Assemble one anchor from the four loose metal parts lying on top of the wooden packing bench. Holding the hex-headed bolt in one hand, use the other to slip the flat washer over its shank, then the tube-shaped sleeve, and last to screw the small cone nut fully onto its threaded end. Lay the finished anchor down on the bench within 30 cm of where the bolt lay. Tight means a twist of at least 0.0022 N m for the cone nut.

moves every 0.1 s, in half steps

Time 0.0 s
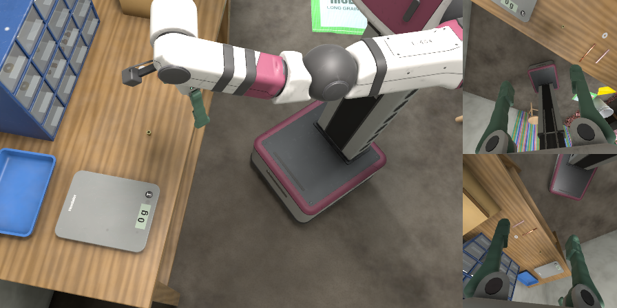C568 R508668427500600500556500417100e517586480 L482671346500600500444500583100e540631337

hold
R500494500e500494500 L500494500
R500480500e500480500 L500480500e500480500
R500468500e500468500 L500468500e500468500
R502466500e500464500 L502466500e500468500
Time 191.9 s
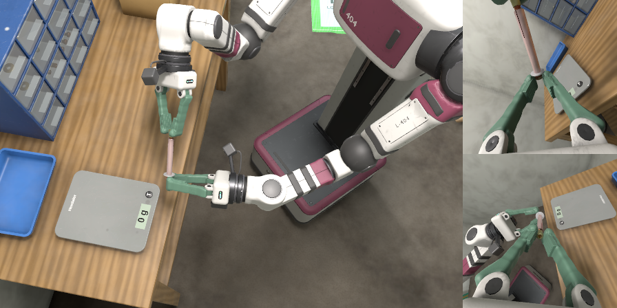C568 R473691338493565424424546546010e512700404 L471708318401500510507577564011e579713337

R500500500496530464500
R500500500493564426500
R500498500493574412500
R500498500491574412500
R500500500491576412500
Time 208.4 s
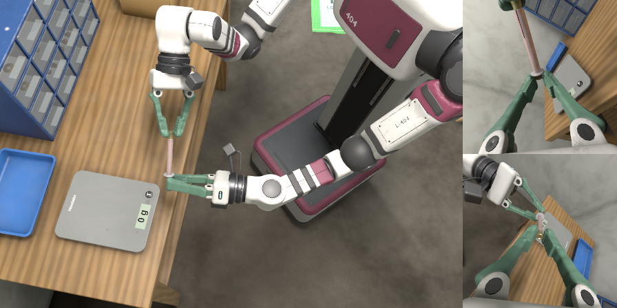C568 R473691337493564424406470483010e512700404 L471708318400500510507577564011e579713337

hold
hold
hold
hold
R502498500500496506500
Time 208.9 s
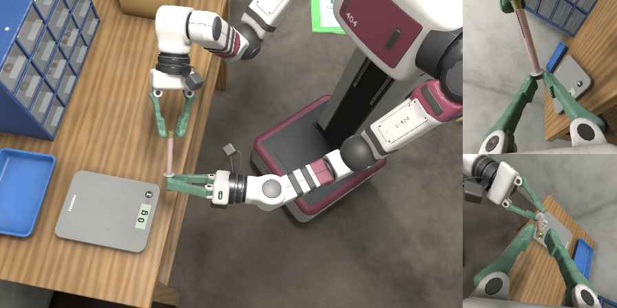C568 R473691337493565424407469482020e512700404 L471708318401500510506576564011e579713337

R502500500502470538500
R500500500505442570500
R500498500507430584500
R500500502509426586500
R502500500509426586500
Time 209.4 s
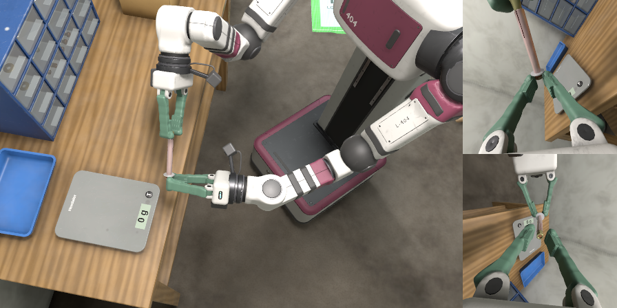C568 R473691338493564424470426440020e512700404 L471708318401500510506577564011e579713337

R500500500507428586500
R500500500507428586500
R500500500509426588500
R500498500509426588500
R502498500507428586500
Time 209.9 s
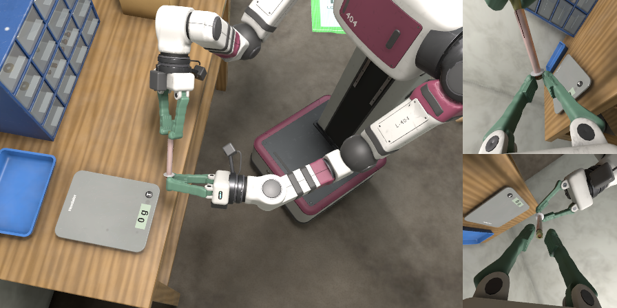C568 R473691337493564424570449451020e512700404 L471708318401500510506577564011e579713337

R502500502507428586500
R500500500507428586500
R500500500509426586500
R500500500509426588500
R500500500507428588500
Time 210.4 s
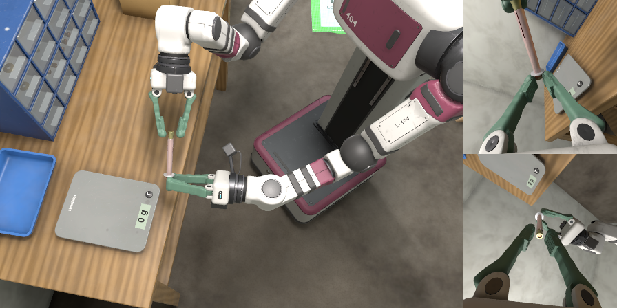C568 R473692337493564424595527515020e512700404 L471708318401500510506577564011e579713337

R502500500507428586500
R502498502507428586500
R500498500507426586500
R500500500509426586500
R500500500509428586500
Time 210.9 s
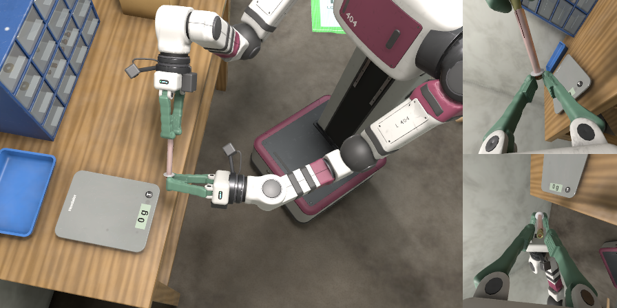C568 R473691337494565424518576563020e512700404 L471708318401500510506577564011e579713337

R500500500507428588500
R500500500507426588500
R500500500507426586500
R500498500507432580488
R500500502505460550500
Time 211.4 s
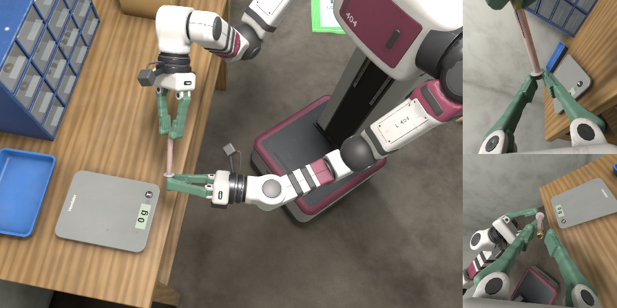C568 R473691337493564424426548547020e512700404 L471708318401500510507577564011e579713337

hold
R502500500500498502500
hold
hold
hold
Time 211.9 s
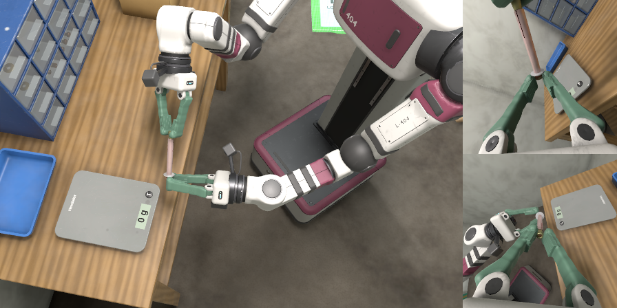C568 R473692337493564424423545546010e513700404 L471708318401500510506576564011e579713337

hold
hold
hold
R500498500496532462500
R500498500493564424500
R500500500491574414500
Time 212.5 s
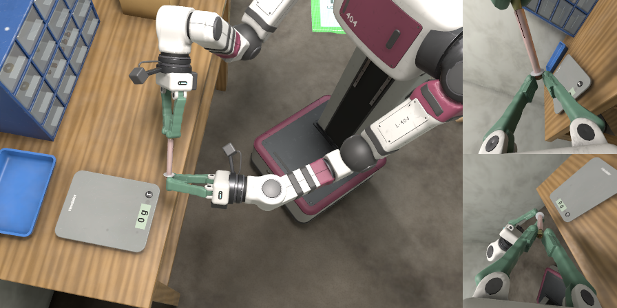C568 R473691337493565424462569562010e513700404 L471708318400500510506576564011e579713337

R500500500491574412500
R500500500491574412500
R500498500493574412500
R500498500493576412500
R500500500491576412500
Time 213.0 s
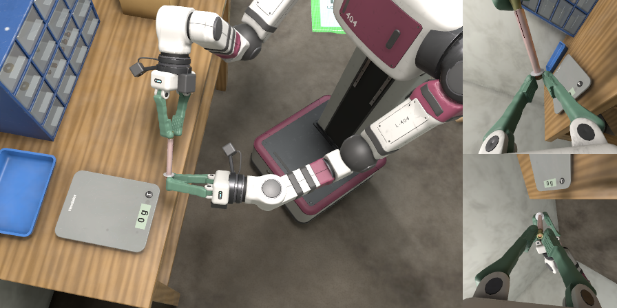C568 R473691337492565424566560545010e513700404 L471708318400500510506576564011e579713337

R502500502491574412500
R502500502491574412500
R500500500491576412500
R500500500491574412500
R500500500493574412500
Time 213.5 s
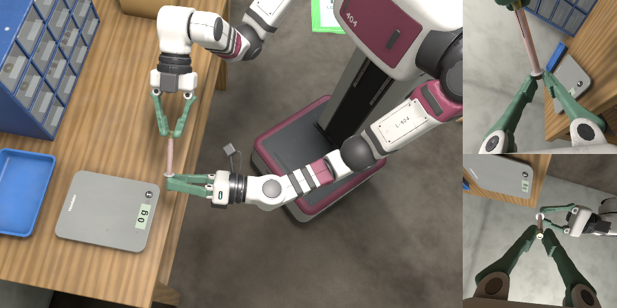C568 R473692337492564424596485478010e513701404 L471708318401500510507577564011e579713337

R500500500493574412500
R502500500491574412500
R502500502491576412500
R500500500491576412500
R500498500491574412500
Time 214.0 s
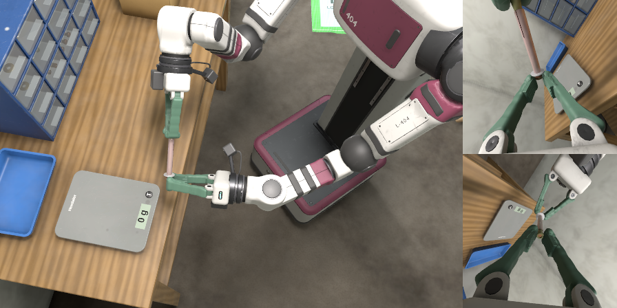C568 R473692337492565424519426435010e513701404 L471708318401500510506577564011e579713337

R500498500491574410500
R500500500491574412500
R500500500491574412500
R502500500491574414500
R500500502493564424500
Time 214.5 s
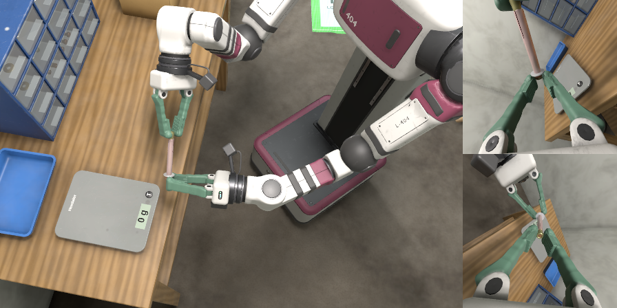C568 R473692337492564424422449464010e513700404 L471708318401500510507577564011e579713337

R500500502495550440500
R500498500498532462500
R500498500498514484510
R502500500498504496500
hold
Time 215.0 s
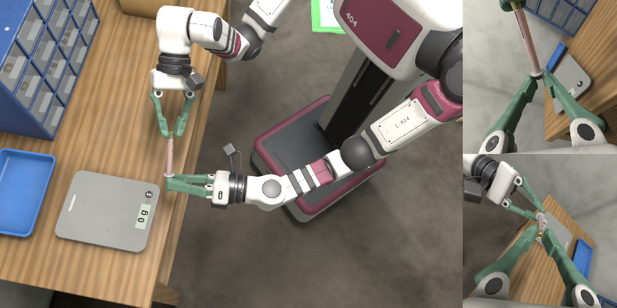C568 R473692337493565424406469483011e513700404 L471708318401500510507577564011e579713337

R500498500500500500500
R500498500
hold
R500500500500496506500
R500500500504470536500
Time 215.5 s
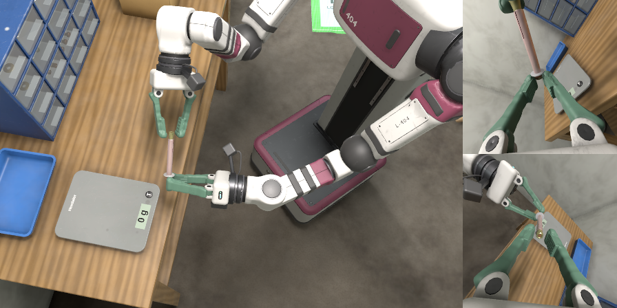C568 R473692337492565424409464478020e513700404 L471708318400500510506577564011e579713337

R502500500507440570500
R502500500507428584500
R500500502509428586500
R500500502509428586500
R500498500509426586500
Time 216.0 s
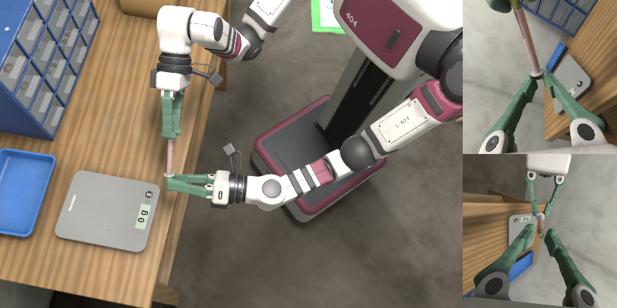C568 R473692337492565424491424436020e513701404 L471708318401500510506577564011e579713337

R500498500509426586500
R500500500509426586500
R500500500507428586500
R500500500507428586500
R502500500509426586500
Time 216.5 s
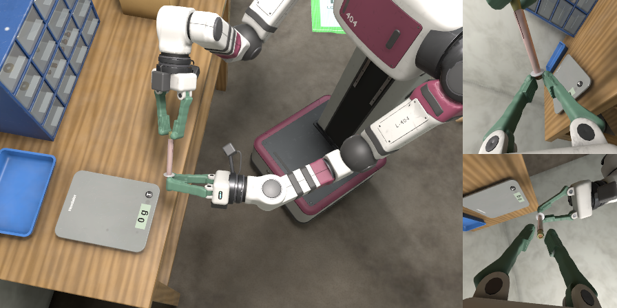C568 R473692337492564424584463460020e513701404 L471708318401500510506577564011e579713337

R502500500509426586500
R500498500509428588500
R500498500507428588500
R502500500507426586500
R500500502509426586500
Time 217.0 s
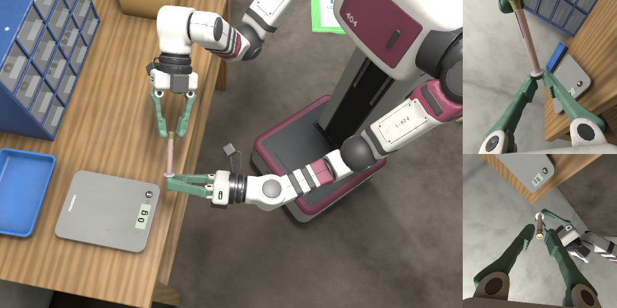C568 R473692337493564424586542527020e513701404 L471708318401500510506577564011e579713337

R500500500509428586500
R500500500509428586500
R500500500509426586500
R500498500507426586500
R500500500507428586500
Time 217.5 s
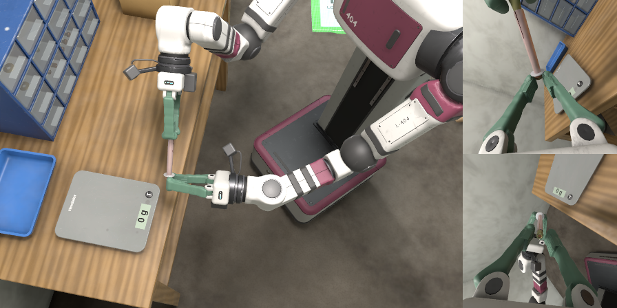C568 R473691337493564424496576565020e512700404 L471708318401500510506576564011e579713337

R500500502509428588500
R502500500509426588500
R502498500507432580488
R500500500504458548500
R500500500502486516500
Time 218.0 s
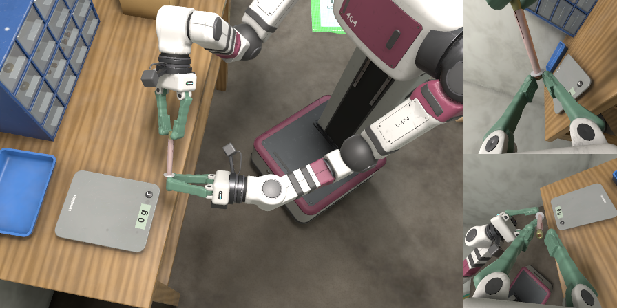C568 R473692337493565424424546546020e513700404 L471708318401500510506577564011e579713337

hold
hold
hold
hold
hold
hold
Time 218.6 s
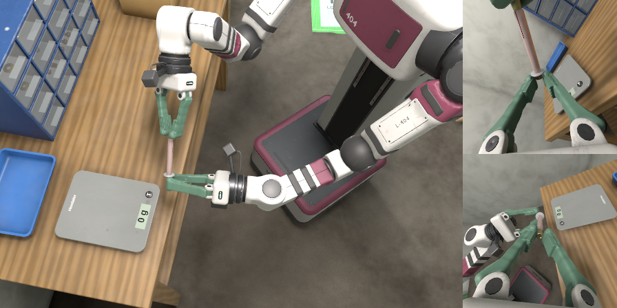C568 R473692337493565424424545546011e513700404 L471708318401500510506577564011e579713337

hold
hold
R500500500500500500497
hold
hold
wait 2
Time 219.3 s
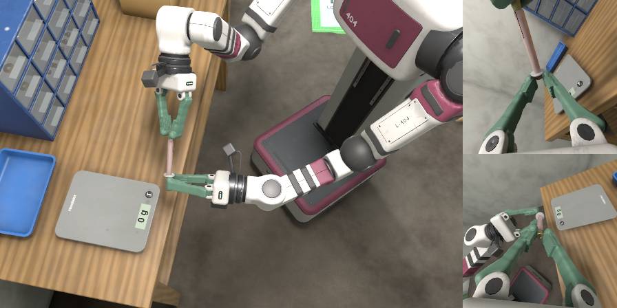C568 R473692337493565424424545546010e513700404 L471708318400500510507577564011e579713337

hold
R500500502496532464500
R500500502493564426500
R502498500491574412500
R502498500491574412500
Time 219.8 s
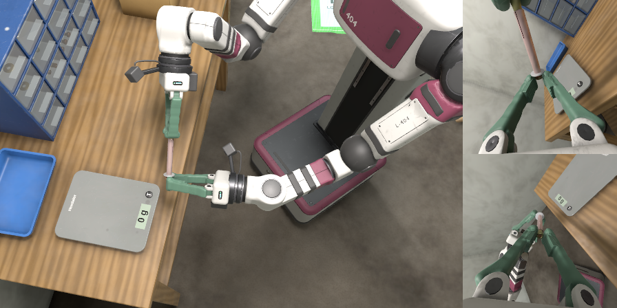C568 R473691337493564424483575565010e513700404 L471708318401500510507577564011e579713337

R500500500491574412500
R500500500493576412500
R500500502493576412500
R500500500491574412500
R500500500491574412500
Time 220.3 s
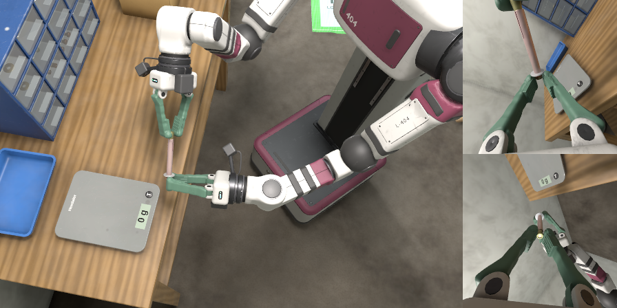C568 R473692337493564424581549534010e513700404 L471708318401500510507577564011e579713337

R500498500493576412500
R502498500493576412500
R502500500491574412500
R500500500491574412500
R500500502491576412500
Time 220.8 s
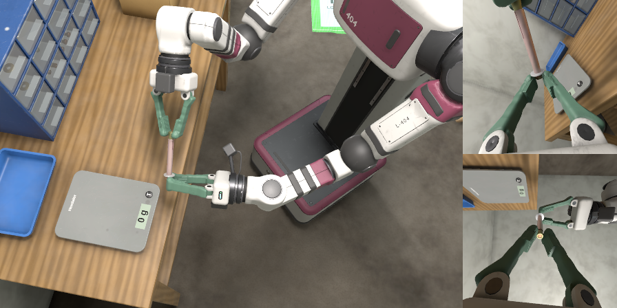C568 R473692337493565424588469465010e513700404 L471708318401500510507576564011e579713337

R500500502491576412500
R502500500491574410500
R500498500493574410500
R500498500493574412500
R500500500493576412500
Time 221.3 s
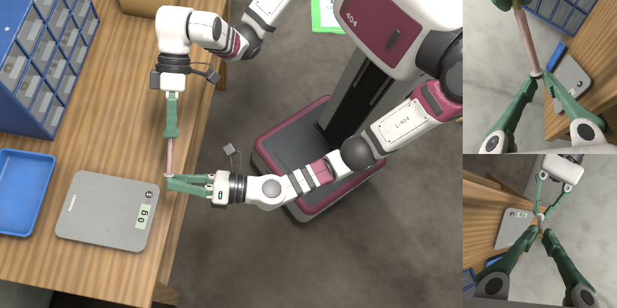C568 R473692337493565424497424435010e512700404 L471708318401500510506576564011e579713337

R500500500491576412500
R500500500491576412500
R502498502491574414500
R502498502493564426500
R500500500495550440500
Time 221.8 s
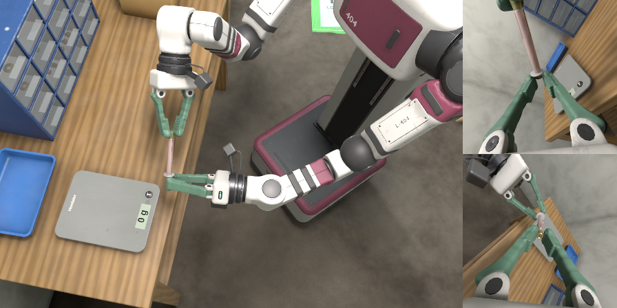C568 R473692337493565424413458473010e513700404 L471708318401500510507577564011e579713337

R500500500496530462500
R500500500498514484510
hold
R500498500500502498500
hold
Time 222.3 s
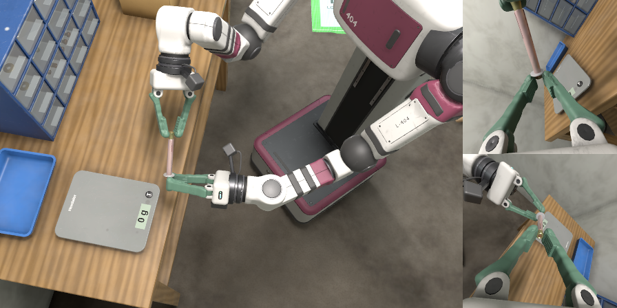C568 R473692337493565424406470483011e513700404 L471708318400500510507576564011e579713337

hold
hold
R502500502500494508500
R502500500504468538500
R500500500507440570500
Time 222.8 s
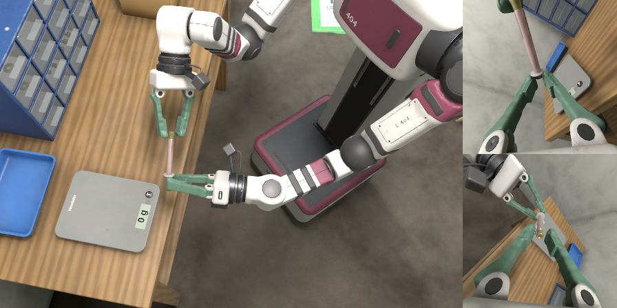C568 R473691337493565424418452467020e513700404 L471708318401500510506577564011e579713337

R500500500507428582500
R500500500509428586500
R500500500509428586500
R502498500507426586500
R502498500507426586500
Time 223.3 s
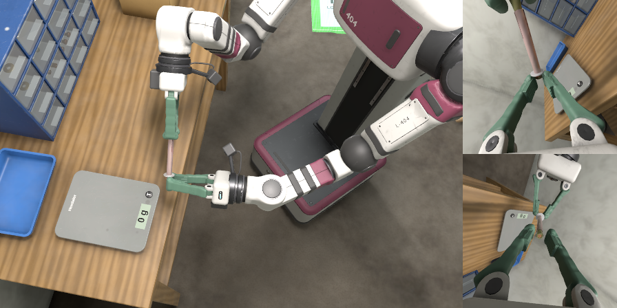C568 R473691337493565424513425435020e513700404 L471708318401500510506576564011e579713337

R500500502509426586500
R500500500509426586500
R500500500507428586500
R500500500507428586500
R500500500509426586500
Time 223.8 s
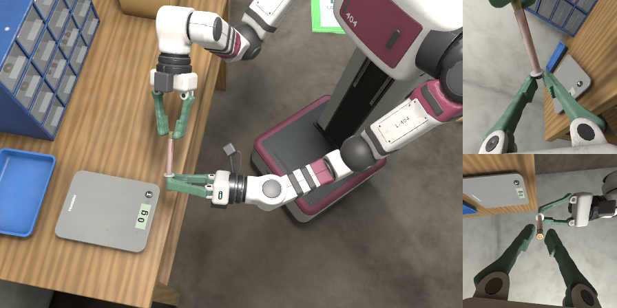C568 R473692337493565424593478472020e513700404 L471708318401500510506577564011e579713337

R500498500509426586500
R500500500507426586500
R502500500507426588500
R500500502507428588500
R500498500507428586500
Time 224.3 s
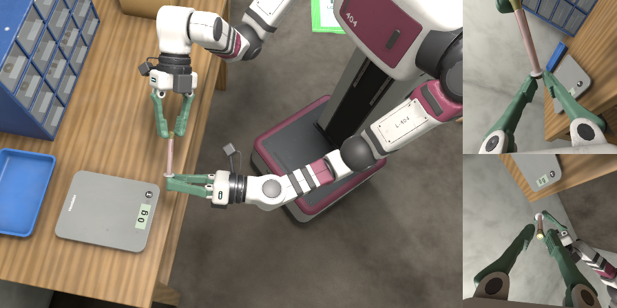C568 R473692337492564424574555539020e513700404 L471708318401500510506577564011e579713337

R500500500509426586500
R502500500509426586500
R502500500507428586500
R500498500507428586500
R500498500509426586500
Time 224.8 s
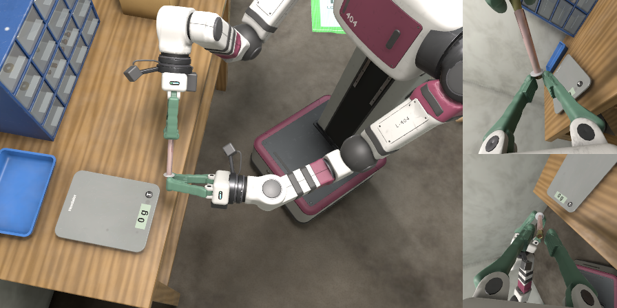C568 R473691337493564424475573564020e513700404 L471708318401500510506577564011e579713337

R500500500509426586500
R500500500507432580488
R500500502505458550500
hold
R502500500500498502500
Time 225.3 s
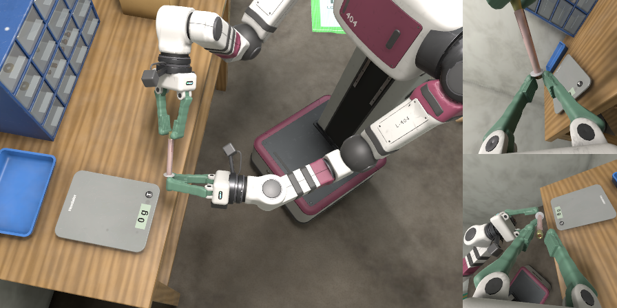C568 R473692337493565424423545546018e513700404 L471708318401500510506577564011e579713337

hold
hold
hold
hold
hold
hold
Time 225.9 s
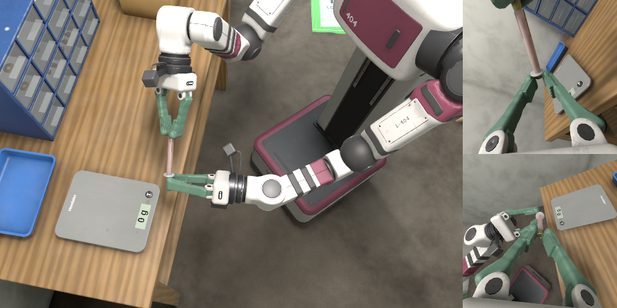C568 R473692337493565424423545546010e513700404 L471708318401500510507576564011e579713337

R500500500496532462500
R500500500493564424500
R500500502493574414500
R500498500493576412500
R500498500491576412500
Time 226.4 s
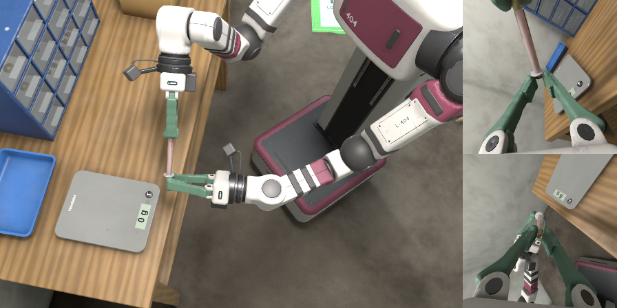C568 R473692337493565424506576565010e513700404 L471708318401500510507576564011e579713337

R500500500491576412500
R500500500491574412500
R500500500493574412500
R500500502493576412500
R502500500493576412500
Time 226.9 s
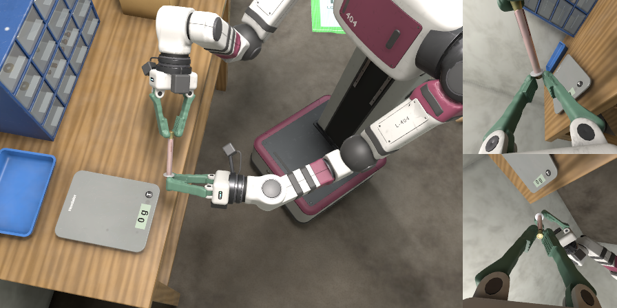C568 R473692337493565424592534520010e513700404 L471708318401500510507577564011e579713337

R502498500491576412500
R500498500491574412500
R500500500491574412500
R500500500493576412500
R500500502493576412500
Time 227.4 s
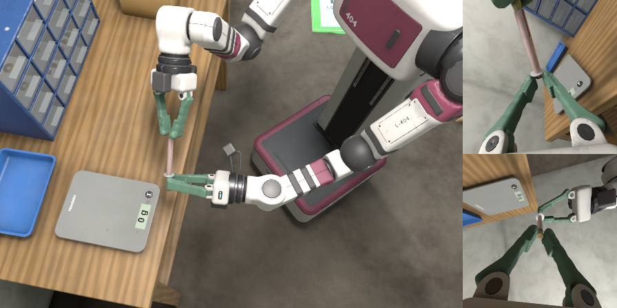C568 R473692337493565424575454453010e513700404 L471708318401500510507576564011e579713337

R502500500491574412500
R502500500491574412500
R500500500493576412500
R500498500493576412500
R500498500491576412500
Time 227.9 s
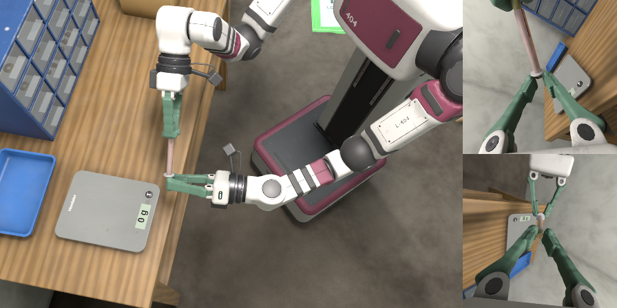C568 R473692337493565424475426438010e513700404 L471708318401500510506576564011e579713337

R500500500491574412500
R500500502491572414500
R500500502493564426500
R500500500495552440500
R502498500498532462500
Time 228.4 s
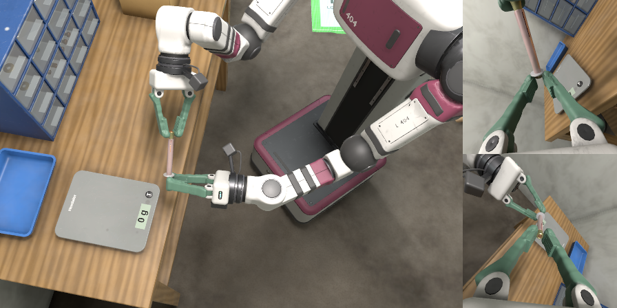C568 R473692337493565424408466479010e512700404 L471708318401500510507576564011e579713337

R502498500498514484510
hold
R500500500
R500500500500500500500
hold
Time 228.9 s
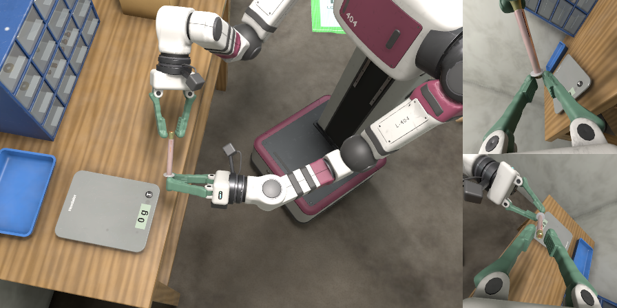C568 R473692337493565424406469482020e513700404 L471708318400500510506577564011e579713337

hold
R500498500500494506500
R500498500502468536500
R500500502507442568500
R500500502509430584500
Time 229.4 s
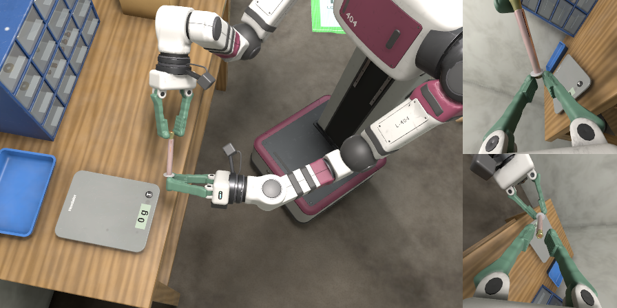C568 R473692337493565424432441456020e512700404 L471708318401500510506577564011e579713337

R500500500507426586500
R502500500507426586500
R500500500509428586500
R500500500509428586500
R502500500509426586500
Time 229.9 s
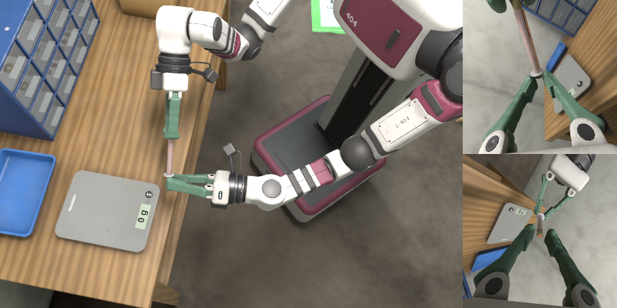C568 R473692337493565424533430437020e512700404 L471708318401500510506577564011e579713337

R502500500507426586500
R500498500507426586500
R500500500509426586500
R500500500509426586500
R500500500507426586500
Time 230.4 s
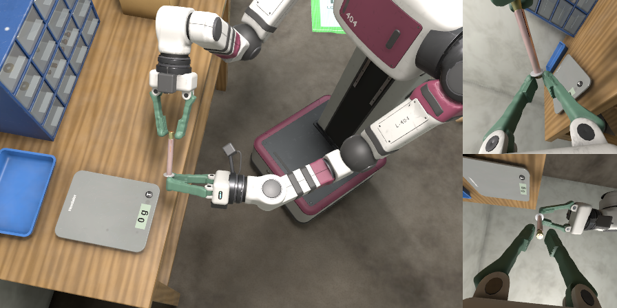C568 R473692337493565424599494486020e512700404 L471708318401500510506577564011e579713337

R500498500507426586500
R500498502507428586500
R500500502507428588500
R502500500509426588500
R502500498509426586500
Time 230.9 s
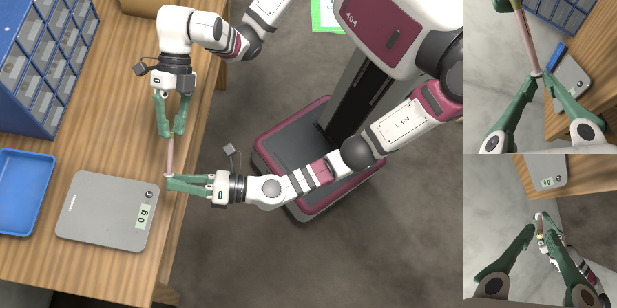C568 R473691337493565424557565550020e513700404 L471708318401500510506577564011e579713337

R500500500507426586500
R500500500507426586500
R500498500507428586500
R500498500509428586500
R502500500509426586500
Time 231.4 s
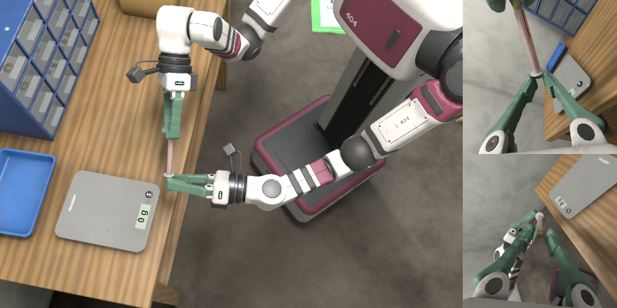C568 R473691337493565424454565560020e513700404 L471708318401500510506577564011e579713337

R502500500507432580488
R500500502504458548500
R500500500502486516500
R500500500
hold
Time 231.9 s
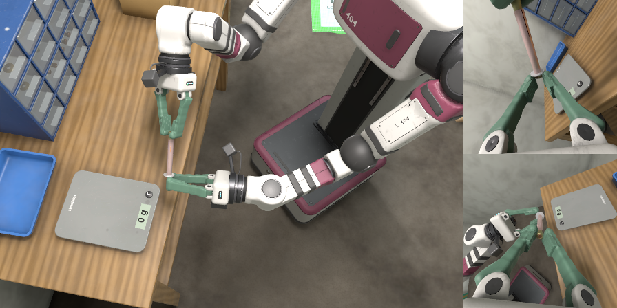C568 R473692337493565424423545546011e513700404 L471708318401500510507577564011e579713337

hold
hold
R500498500500500500497
hold
hold
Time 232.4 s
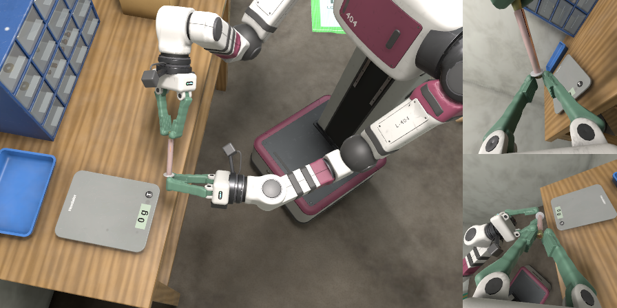C568 R473692337493565424423545546010e513700404 L471708318401500510506576564011e579713337

R500500502496532462500
R500500502491564426500
R500500500491574414500
R502498500493576412500
R502498500493576412500
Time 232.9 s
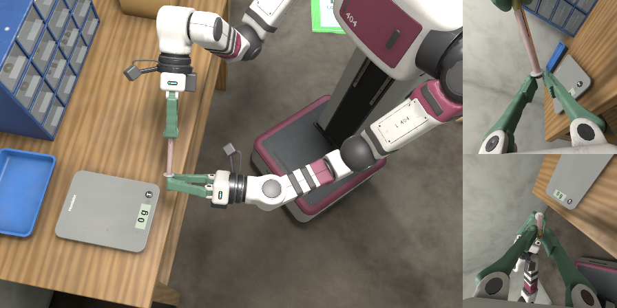C568 R473692337492565424505576565010e513700404 L471708318401500510507576564011e579713337

R500500500491576412500
R500500502491574412500
R500500502491574412500
R500498500493576412500
R500498500493576412500
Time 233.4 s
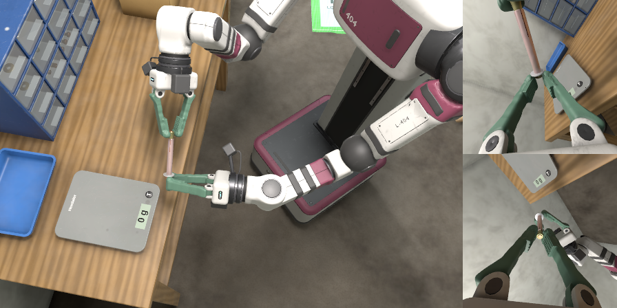C568 R473692337492565424592534520010e513700404 L471708318401500510507576564011e579713337

R502498500491576412500
R500500502491576412500
R500500502491574412500
R500500500493574412500
R500498500493576412500
